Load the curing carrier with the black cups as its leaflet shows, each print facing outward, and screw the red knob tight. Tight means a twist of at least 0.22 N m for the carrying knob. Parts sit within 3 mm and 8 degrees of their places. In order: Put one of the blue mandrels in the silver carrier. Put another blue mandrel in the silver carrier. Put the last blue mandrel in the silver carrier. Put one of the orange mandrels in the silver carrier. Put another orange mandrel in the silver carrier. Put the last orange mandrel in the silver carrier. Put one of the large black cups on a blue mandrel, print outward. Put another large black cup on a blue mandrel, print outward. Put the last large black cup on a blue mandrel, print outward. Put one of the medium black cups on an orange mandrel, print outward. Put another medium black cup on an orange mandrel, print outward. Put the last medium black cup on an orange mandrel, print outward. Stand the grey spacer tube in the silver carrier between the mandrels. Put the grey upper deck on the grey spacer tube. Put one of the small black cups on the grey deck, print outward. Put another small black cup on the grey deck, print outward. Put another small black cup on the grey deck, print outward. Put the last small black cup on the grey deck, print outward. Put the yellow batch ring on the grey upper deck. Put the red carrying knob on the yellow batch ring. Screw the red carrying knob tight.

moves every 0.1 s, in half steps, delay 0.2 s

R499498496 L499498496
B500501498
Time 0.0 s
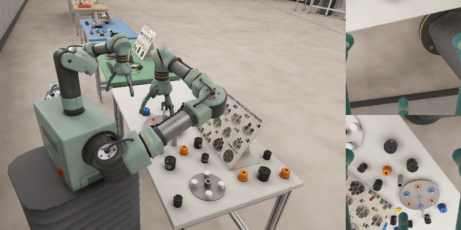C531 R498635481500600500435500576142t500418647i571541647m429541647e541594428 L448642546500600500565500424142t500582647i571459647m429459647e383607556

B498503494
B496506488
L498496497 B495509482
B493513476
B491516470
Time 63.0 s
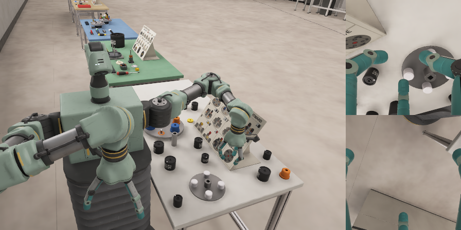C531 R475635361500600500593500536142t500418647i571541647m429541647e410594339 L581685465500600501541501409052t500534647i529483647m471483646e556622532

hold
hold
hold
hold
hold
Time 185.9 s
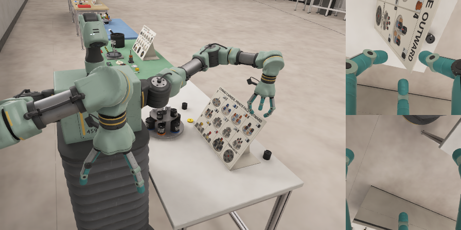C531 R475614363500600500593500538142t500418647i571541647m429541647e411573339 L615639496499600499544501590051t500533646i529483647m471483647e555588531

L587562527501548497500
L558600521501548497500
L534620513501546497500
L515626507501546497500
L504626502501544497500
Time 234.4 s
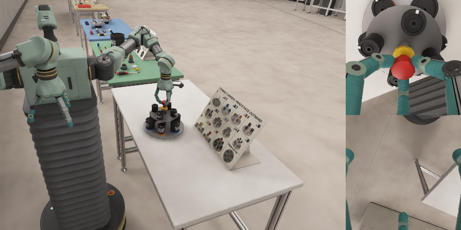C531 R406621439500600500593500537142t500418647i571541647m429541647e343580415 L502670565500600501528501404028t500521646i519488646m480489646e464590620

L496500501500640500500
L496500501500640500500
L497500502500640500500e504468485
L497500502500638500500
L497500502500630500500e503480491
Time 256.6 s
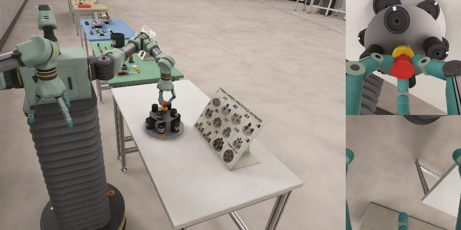C531 R406621439500600500593500537142t500418647i571541647m429541647e342580415 L502671566500600501599501488028t500521646i519488645m481489645e463599623

L498496501500640500500
L498496501498640501500
L498496501498640501500e502464492
L498496501499640498500
L498496501499640498500
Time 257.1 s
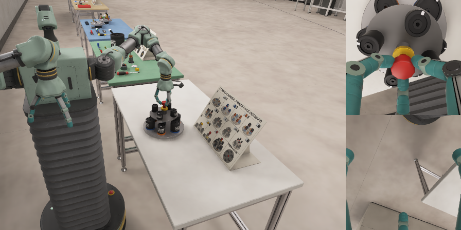C531 R406621439500600500593500537142t500418647i571541647m429541647e342580415 L502671566500600501537501407028t500521645i519488645m481489645e464589620

L498496501500642500500e505466487
L498496501500642500500
L498496501500640500500
L498496501500640500500e505472487
L498496501500640500500
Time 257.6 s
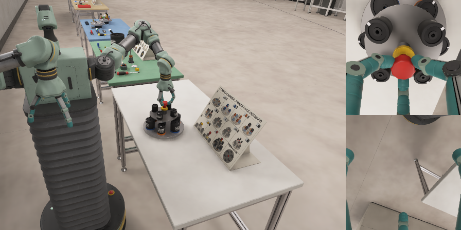C531 R406621439500600500593500537142t500418647i571541647m429541647e343580415 L502671566500600500436500423028t500522646i518488645m481489645e465582617

L498496501500640500500
L498496501500632500500e505478487
L498496501500592500500
L498496501500548500500i467520475m536519473
hold
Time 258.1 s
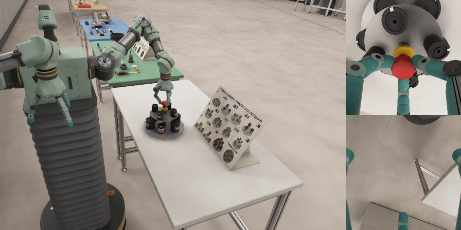C531 R406621439500600500593500537142t500418647i571541647m429541647e342580415 L502671566500600500401500516028t500522646i518488645m481489645e466575614

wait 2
Lt500477488i474516483m529515482
Lt500492497i490506496m511506496
Lt500501500i501500500m499500500
Lt500502500i502499500m499499500
Lt500502500i502498500m498498500
Lt500503500i503498500m497498500
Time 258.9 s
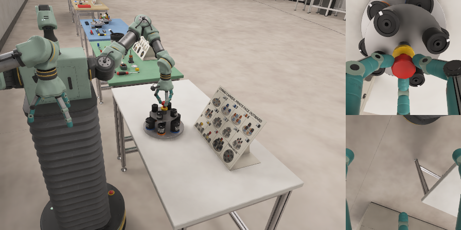C531 R406621439500600500593500537142t500418647i571541647m429541647e342580415 L502671566500600500404500529031t500524646i520488646m480489646e466575613

Lt500505500i504498501m495497500
hold
Li503499500
Li502499500
L498498501500492500500
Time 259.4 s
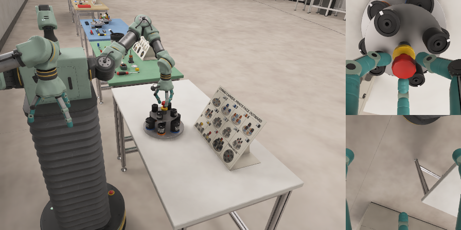C531 R406621439500600500593500537142t500418647i571541647m429541647e342580415 L502671566500600500404500529043t500530646i525485646m474485646e466575613

L498498501500452500500
L498498501500406500500
L498496501499374498500e497526514
L498496501499364498500
L497496502499362498500
L497498502500360500500e501530512
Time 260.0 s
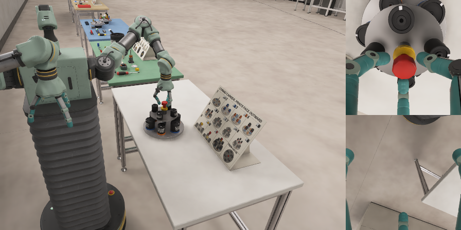C531 R406621439500600500593500537142t500418647i571541647m429541647e342580415 L502671566500600500401500483044t500530646i526485646m474485646e465577614

L496498501500360500500
L497498499500360500500e500538514
L498496501500360500500
L498496501500360500500e501538512
L497498502500360500500
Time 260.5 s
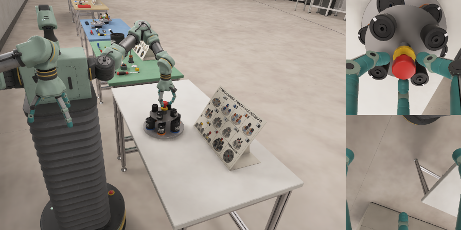C531 R406621439500600500593500537142t500418647i571541647m429541647e342580415 L502671566500600500467500406044t500530646i526485646m474485646e464583618

L496498501500360500500e499542513
L496498501500360500500
L498496501502360499500e502544510
L498498501502360499500
L498498501500360500500
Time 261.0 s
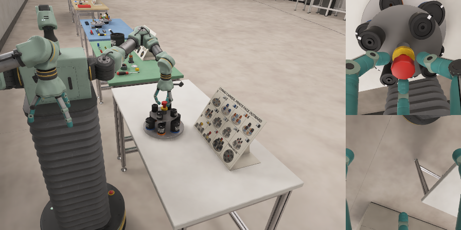C531 R406621439500600500593500537142t500418647i571541647m429541647e342580415 L502671566500600500567500426044t500530646i526485646m474485646e463592621

L497498499500360500500e500546510
L497496502500360500500
L497496502500360500500
L497498502500360500500e501552504
L497498499500360500500
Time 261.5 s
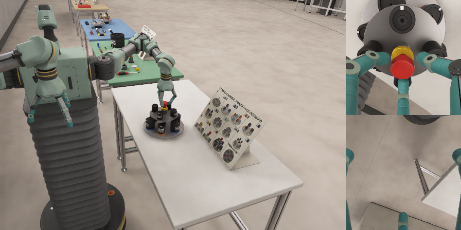C531 R406621439500600500593500537142t500418647i571541647m429541647e342580415 L502671566500600500597500524044t500530646i526485646m474485646e463602623

L497498499500360500500
L498496501500360500500e505552497
L498498501500360500500
L498498501500360500500
L496498501500368500500t500497500i498502500m503502500e505550494
